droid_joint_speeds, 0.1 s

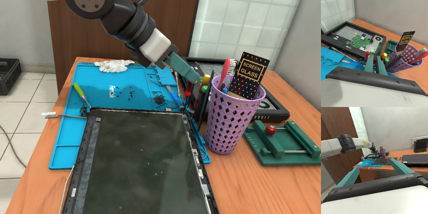R joints 18 40 1 123 87 77 13, 562 -25 256, 30 95 -7, 95 -30 1, 110. L joints 8 86 -79 48 66 24 11, 803 685 118, 42 68 -60, 86 -52 1, 11. Camera 1042 242 343, -48 69 -54, 77 62 12

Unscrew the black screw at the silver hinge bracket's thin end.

[0.00, 0.00, 0.00, 0.00, 0.00, 0.00, 0.00, 0.00, 0.20, 0.28, -0.78, -0.73, -0.49, 0.72, 1.59, 1.00]
